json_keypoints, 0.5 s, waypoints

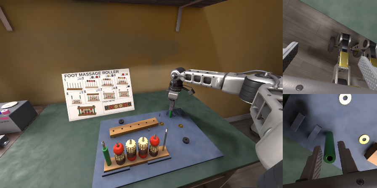R 470 -447 830, 0 0 -100, -58 82 0, 29. L 289 280 1016, 0 0 -100, 0 -100 0, 110. Base. Camera 119 -43 1217, 76 -41 -51, -48 -88 0
{"right": {"points": [470.4, -447.6, 949.7, 484.2, -467.5, 829.6, 455.7, -427.2, 829.8]}, "left": {"points": [289.4, 280.5, 1136.1, 289.4, 215.5, 1016.1, 289.3, 345.5, 1016.0]}, "base": [0.0, 0.0, 0.000]}

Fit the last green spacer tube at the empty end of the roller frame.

{"right": {"points": [470.8, -446.8, 945.1, 479.0, -460.4, 825.1, 461.2, -434.6, 825.1]}, "left": {"points": [288.9, 281.1, 1136.1, 289.0, 216.0, 1016.2, 288.9, 346.0, 1016.1]}, "base": [0.0, 0.0, 0.001]}
